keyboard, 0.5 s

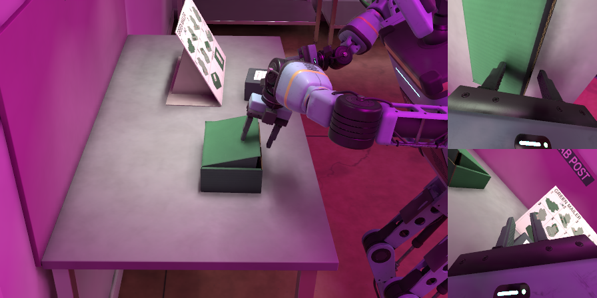R 205 740 1658, -95 5 -31, -21 -83 51, 30. L 102 781 1272, -29 96 0, 96 29 -3, 64. Base. Camera 888, 1 54 84, 100 -2 0

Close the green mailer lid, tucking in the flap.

R> d57 r2 w69 i25 q8 j7 L> d4 f28 l1 z6
